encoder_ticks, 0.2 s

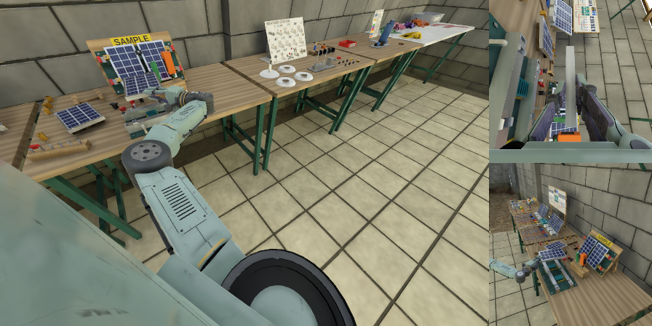R joints -78 94 100 66 -7 -89 -8, 624 700 1019, -21 98 2, -1 -2 100, 17. Torso joints 615. Base. Head 29 49. Camera 225 38 1342, 58 32 -75, 48 -88 0
1161,3121,3183,2794,1970,1034,1959,17,615,0,0,2048,2374,2601

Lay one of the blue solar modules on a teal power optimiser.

1216,3060,3221,2698,1988,1013,1903,8,616,0,0,2048,2373,2601
